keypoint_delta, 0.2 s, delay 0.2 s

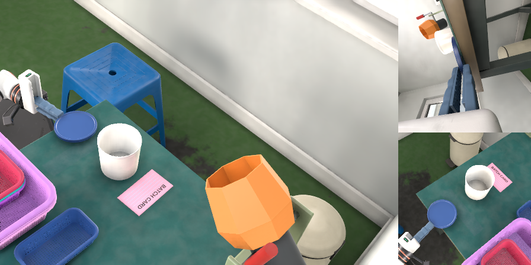R -264 1059 955, 84 0 -54, 0 100 0, 8. Camera 1059, 10 74 66, 99 -13 0

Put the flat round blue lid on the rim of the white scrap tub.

R507440496498511497497494498
